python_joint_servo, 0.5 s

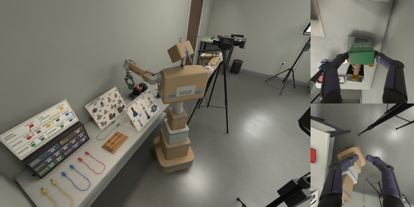R joints 111 54 -124 90 -72 12 -119, 398 -439 1057, 0 0 -100, -46 -89 0, 17, tips 0 -17 146, 0 16 146. L joints 112 45 -132 70 -69 23 -16, 441 472 1072, 1 0 -100, 64 77 0, 51, tips 0 33 145, 0 -35 146. Torso joints 649. Base. Camera -1147 547 2033, 76 -19 -63, -24 -97 0
right.servo_j([1.931, 0.935, -2.169, 1.565, -1.261, 0.209, -2.068])
right.gripper.move(0.017)
right.move_thumb(0.000, -0.017, 0.146)
right.move_index(0.000, 0.016, 0.146)
left.servo_j([1.952, 0.790, -2.312, 1.229, -1.203, 0.397, -0.276])
left.gripper.move(0.051)
left.move_thumb(0.000, 0.033, 0.145)
left.move_index(0.000, -0.035, 0.146)
torso.move(0.649)
base.move(0.000, 0.000, 0.000)

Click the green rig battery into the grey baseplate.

right.servo_j([1.924, 0.933, -2.171, 1.562, -1.255, 0.206, -2.068])
left.servo_j([1.626, 0.741, -2.164, 1.087, -1.068, 0.284, -0.518])
left.gripper.move(0.036)
left.move_thumb(0.000, -0.003, 0.131)
left.move_index(0.000, 0.016, 0.122)
torso.move(0.652)
